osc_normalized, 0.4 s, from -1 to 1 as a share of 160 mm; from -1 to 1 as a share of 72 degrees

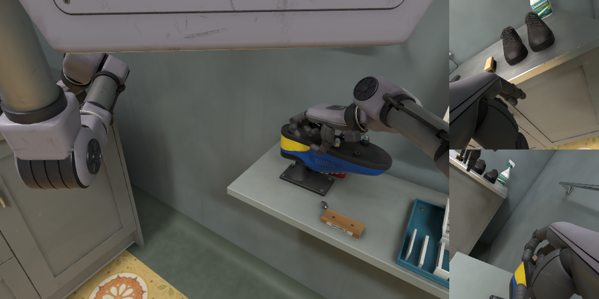R 326 -212 937, 28 23 -93, 77 53 36, 18, tips 16 23 108, 23 69 109, 5 43 74, -11 40 66, -27 37 59. L 475 382 953, 10 3 -99, -43 -90 -7, 96, tips 15 12 123, 26 -105 124, 5 -106 125, -16 -106 122, -40 -102 103. Base. Camera -280 17 1320, 84 -5 -54, -6 -100 -1

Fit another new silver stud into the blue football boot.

[-0.306, -0.158, -0.413, -0.395, -0.095, 0.095, 0.61, 0.000, 0.000, 0.000, 0.000, 0.000, 0.000, 0.000, 0.000, 0.000, 0.000, 0.000, 0.000, 0.000, 0.000, 0.000, 0.000, 0.000, 0.000, 0.000, 0.000, 0.000, -1.00, 0.000, 0.000, 0.000, 0.000, 0.000, 0.000, 0.000, 0.000, 0.000, 0.000, 0.000, 0.000, 0.000, 0.000, 0.000, 0.000, 0.000, 0.000]
